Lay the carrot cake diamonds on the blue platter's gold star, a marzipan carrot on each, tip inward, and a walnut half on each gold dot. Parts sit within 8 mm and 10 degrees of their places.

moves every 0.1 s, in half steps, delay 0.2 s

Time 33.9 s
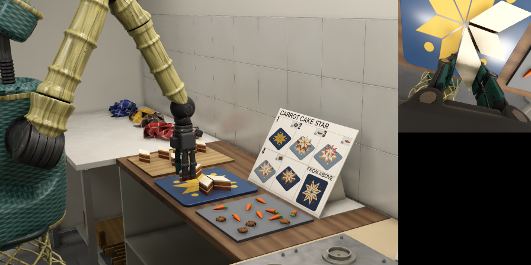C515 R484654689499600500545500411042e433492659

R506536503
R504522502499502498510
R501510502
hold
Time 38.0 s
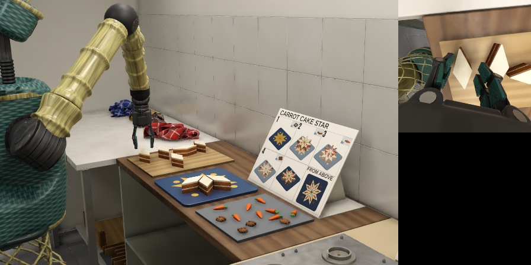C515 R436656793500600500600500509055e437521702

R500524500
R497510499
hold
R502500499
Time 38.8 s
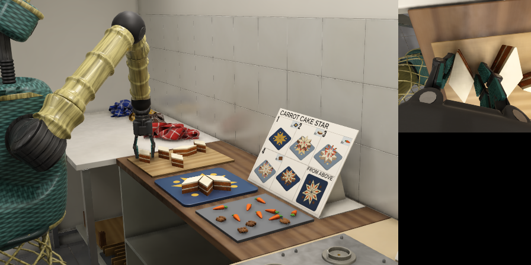C515 R436664793500600500600500509045e441525704

hold
hold
hold
hold
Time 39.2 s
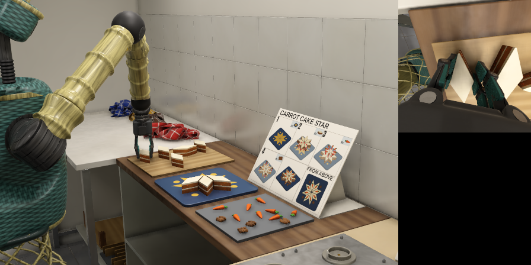C515 R436664793500600500600500509042e441525704

hold
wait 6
R500488500
R500476500
R500462500
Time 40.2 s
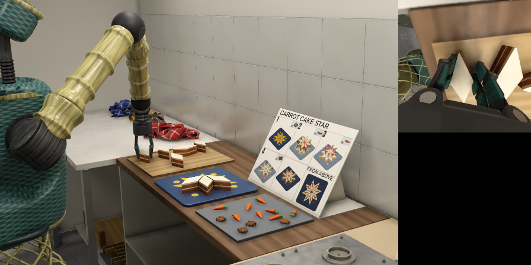C515 R436664793500600500600500509042e440525703

R502454496500498500500
R509446479500488500500
R519444457500476500500
R532460431500470500500
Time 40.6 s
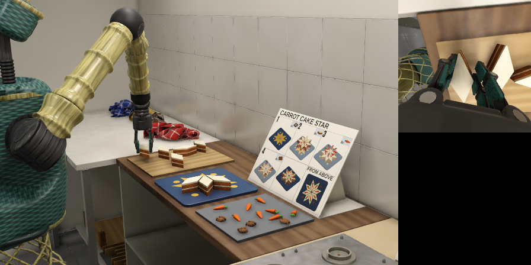C515 R437655792500600500599500511042e441520698

R541480414500468500500e555478418
R543494409498466501500
R542502407498466501500
R542504407498466501500
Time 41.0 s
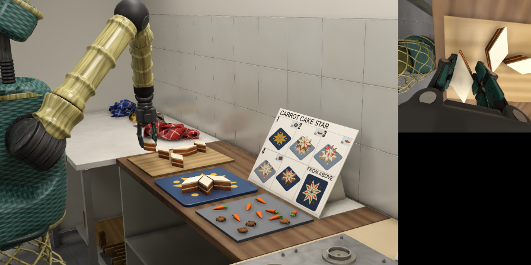C515 R444648777500600501594499533042e451514681

R542502407498466501500
R543502406500466500500
R543504406500466500500e545502410
R543502406497468499500e544506408
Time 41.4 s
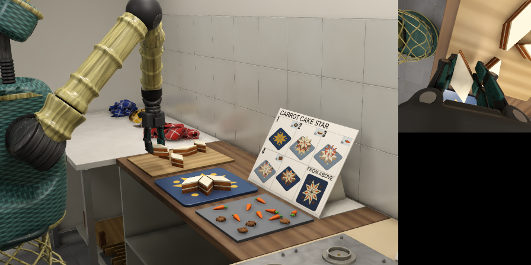C515 R454649756500600501582500557042e462512662

R543502409497468499500e540508408
R543502409497466499500e538510405
R542502407499466498500
R543502406500466500500
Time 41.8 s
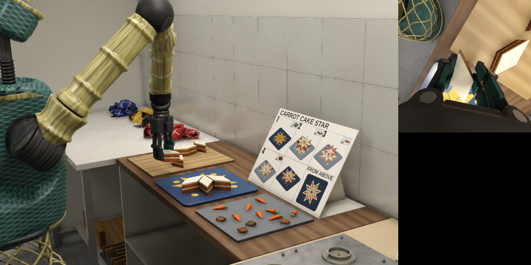C515 R463649736500600501565500576042e471514641

R543502409498468501500
R540504417497470499500e523520407
R531502429499474498500e518520418
R523500448499482498500e509514439
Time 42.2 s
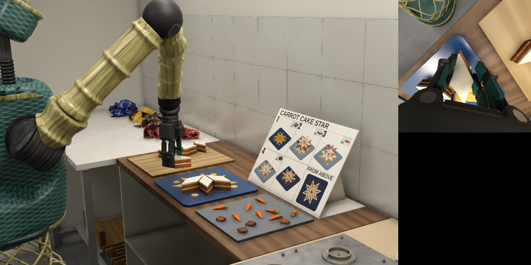C515 R473650716500600501544500590042e477518619

R515500466497488499500e504508463
R507500484498494501500e500504484
Re500500496
hold
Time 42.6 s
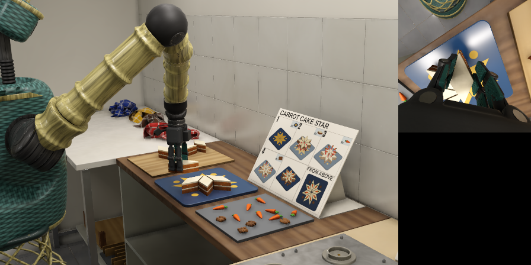C515 R478650706500600500532500595042e479520609

R501498502499500498500
hold
R500502500
R502518499
